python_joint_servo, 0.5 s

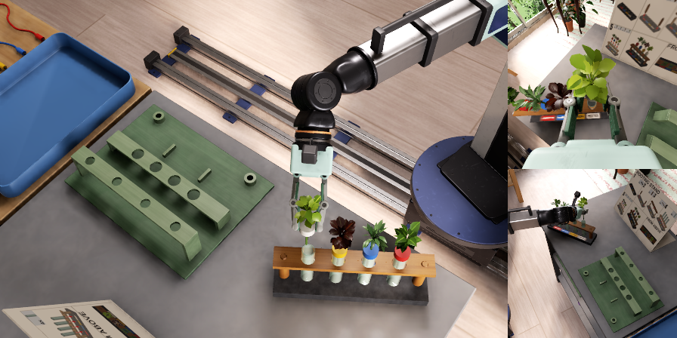R joints -1 91 103 103 47 -60 116, 830 157 241, 50 64 -58, 79 -61 1, 27. Torso joints 690. Base. Camera 1137 563 1164, -26 -50 -83, -85 53 -5
arm.servo_j([-0.017, 1.591, 0.103, 0.103, 0.819, -1.044, 2.022])
arm.gripper.move(0.027)
torso.move(0.690)
base.move(0.000, 0.000, 0.000)

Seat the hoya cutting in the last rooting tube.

arm.servo_j([-0.017, 1.574, 0.102, 0.103, 0.838, -1.043, 1.999])
arm.gripper.move(0.000)
